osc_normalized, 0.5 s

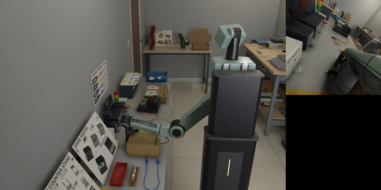R 278 611 5, 4 11 -99, 94 -33 0, 17, tips 23 31 129, 23 82 131, 8 52 89, -14 48 80. Base. Camera -1290 318 1059, 91 11 -40, 10 -99 -3

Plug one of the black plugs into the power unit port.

[0.003, 0.010, -0.033, 0.000, 0.000, 0.000, 0.71, 0.000, 0.013, 0.000, 0.000, -0.013, 0.000, 0.000, 0.000, 0.000, 0.000, 0.000, 0.000, 0.000, 0.000, 0.000]
